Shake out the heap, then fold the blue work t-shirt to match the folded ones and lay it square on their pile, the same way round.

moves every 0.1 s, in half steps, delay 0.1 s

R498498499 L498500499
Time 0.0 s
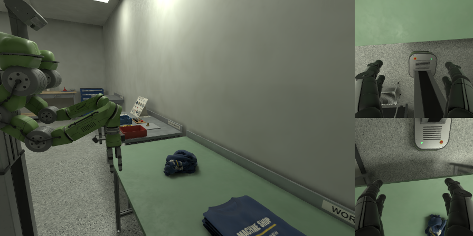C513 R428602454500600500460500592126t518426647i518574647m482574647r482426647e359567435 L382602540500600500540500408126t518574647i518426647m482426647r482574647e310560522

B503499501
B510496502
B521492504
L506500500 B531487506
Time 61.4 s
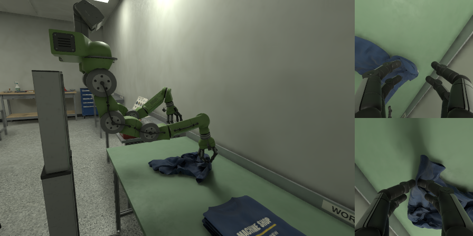C513 R554617500524596513404525493000t519497643i518513646m482532646r482476646e467563460 L503589590531595505555478580056t518541647i518469647m482468647r482532647e425566554

L507514477489466501500t500488500i500506500m500506500r500494500
L507514477489466501500t500488500i500504500m500504500r500496500
L507514477489466501500t500498499i500503499m500503499r500497499
L506516475491466501500t500492497i500515495m500515495r500485495
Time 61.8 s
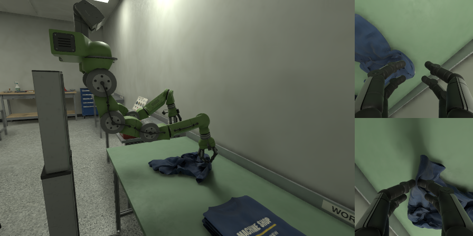C513 R554617500524596513404525493000t519497643i518513646m482532646r482476646e467563460 L505592585528596504533486593037t518529647i518476647m482475647r482525647e426567552

L508516475492464499500t500497500i500501500m500501500r500499500
L508516475492464499500t500497501i500497501m500497501
L508514475492466499500t500500501i500498501m500498501r500502501
L508514475492466499500t500498500i500497500m500497500r500503500
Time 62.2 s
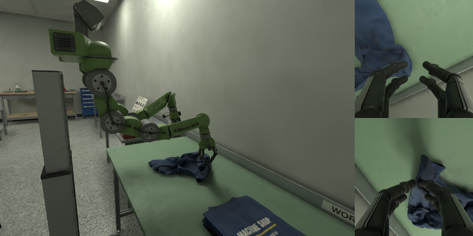C513 R554617500524596513404525493000t519497643i518513646m482532646r482476646e467563460 L508596580527596506507492599031t518526647i518478646m482478646r482522646e426569549

L510516476492464499500i500498500m500498500r500502500
L510518476491464501500
L508518473491466501500
L508518473492464499500
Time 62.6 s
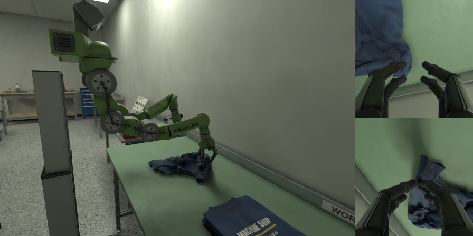C513 R554617500524596513404525493000t519497643i518513646m482532646r482476646e467563460 L510600575524597507480498598031t518524646i518477646m482477646r482523646e428569546

L508520473492464499500
L510520476494466500500
L510522474492466499500
L508522473492464499500
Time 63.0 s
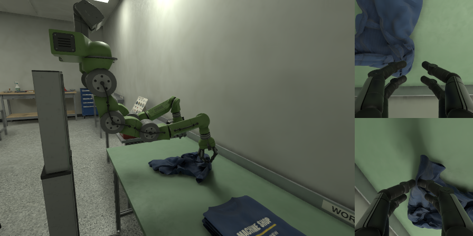C513 R554617500524596513404525493000t519497643i518513646m482532646r482476646e467563460 L513605569522597507455504589031t518524646i518477646m482477646r482523646e429569543

L510524476492464499500
L510526474491464501500
L510528474491466501500
L511532472494468500500
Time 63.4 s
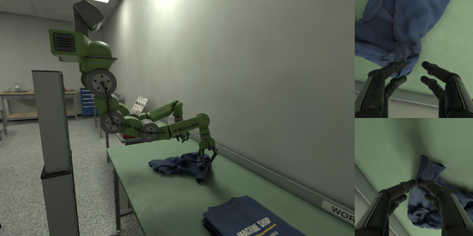C513 R554617500524596513404525493000t519497643i518513646m482532646r482476646e467563460 L516611564519598507433508574031t518524646i518477646m482477646r482523646e431569541

L512536470496472501500
L511540472496478501500
L512542475496480501500
L510546480497480501500
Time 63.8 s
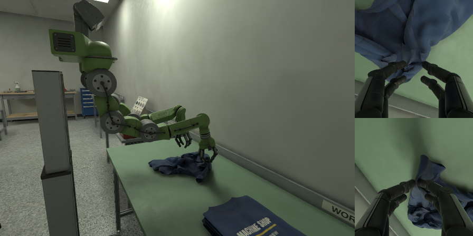C513 R554617500524596513404525493000t519497643i518513646m482532646r482476646e467563460 L519620558517598507420509560031t518524646i518477646m482477646r482523646e433568539

L506550487498484499500
L502552494498490499500
L500552500
L499548502
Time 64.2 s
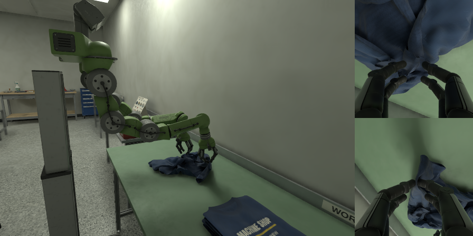C513 R554617500524596513404525493000t519497643i518513646m482532646r482476646e467563460 L520632556515599507415509553031t518524646i518477646m482477646r482523646e434567538

L497528501
hold
hold
hold
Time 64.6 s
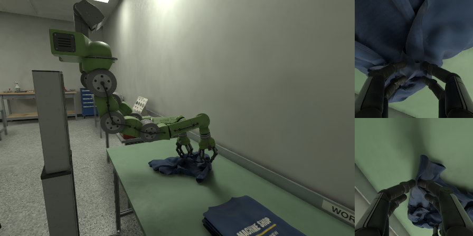C513 R554617500524596513404525493000t519497643i518513646m482532646r482476646e467563460 L520636556516599507416510553031t518524646i518477646m482477646r482523646e434567538

hold
hold
L497500503
hold
hold
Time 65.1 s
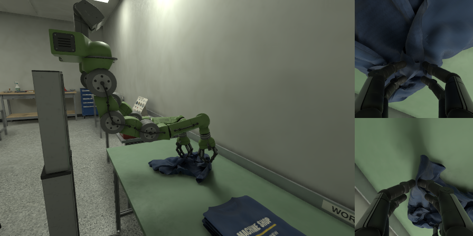C513 R554617500524596513404525493000t519497643i518513646m482532646r482476646e467563460 L520636556516599507416510553031t518524646i518477646m482477646r482523646e434567538

L496496501
hold
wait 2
Lt500496500i500504500m500504500r500496500
hold
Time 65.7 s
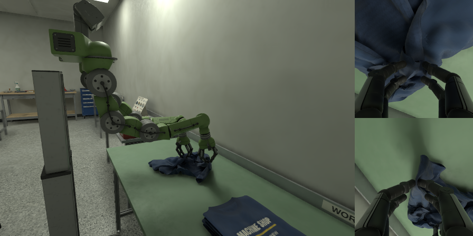C513 R554617500524596513404525493000t519497643i518513646m482532646r482476646e467563460 L520636556516599507416510553031t518524646i518477646m482477646r482523646e434567538

Lt500496500m500504500r500496500
Lt500496500i500504500m500504500r500496500
Lt500496500m500504500r500496500
Lt500496500i500504500m500504500r500496500
